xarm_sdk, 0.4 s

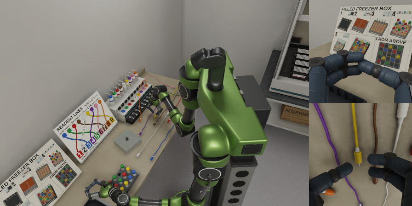R 312 -584 837, -4 16 -99, -86 49 11, 22, tips 0 -20 129, 12 19 131, -12 19 131. L 689 91 953, 100 -9 -2, -9 -99 -7, 0, tips 0 5 128, 12 -4 131, -12 -4 131. Base. Camera 234 731 2121, 4 -75 -67, -100 1 -7
right.set_servo_cartesian([311.9, -583.6, 836.6, 173.4, 7.1, -120.5])
right.set_gripper_position(147)
right.move_thumb(0.0, -20.2, 129.4)
right.move_index(11.5, 18.7, 130.7)
right.move_middle(-11.5, 18.7, 130.8)
left.set_servo_cartesian([689.1, 91.3, 952.8, -104.0, -85.6, -81.2])
left.set_gripper_position(0)
left.move_thumb(0.0, 4.7, 128.0)
left.move_index(11.5, -3.5, 130.7)
left.move_middle(-11.5, -3.5, 130.6)
base.move(0.0, 0.0, 0.0)

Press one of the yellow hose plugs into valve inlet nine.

right.set_servo_cartesian([311.8, -584.3, 801.5, 173.0, 7.0, -121.0])
right.set_gripper_position(148)
right.move_thumb(0.0, -19.7, 129.5)
right.move_index(11.5, 19.0, 130.9)
right.move_middle(-11.5, 19.0, 131.0)
left.set_servo_cartesian([689.1, 91.4, 952.9, -103.8, -85.7, -81.3])
left.move_thumb(0.0, 5.7, 127.8)
left.move_index(11.5, -2.8, 130.3)
left.move_middle(-11.5, -2.9, 130.3)
base.move(0.0, -0.1, 0.0)
